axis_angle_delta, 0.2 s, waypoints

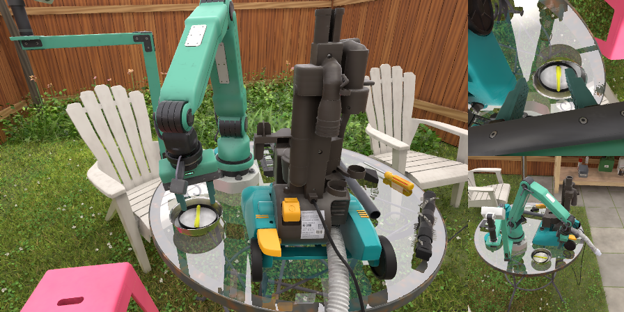R 316 -158 156, -22 11 -97, -3 -99 -11, 54. Camera 826 -182 502, -88 19 -43, 23 97 -4

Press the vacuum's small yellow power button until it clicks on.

position: 5.4 3.0 2.5; rotation: 0.22 0.78 0.58 8.2; gripper: 6.2
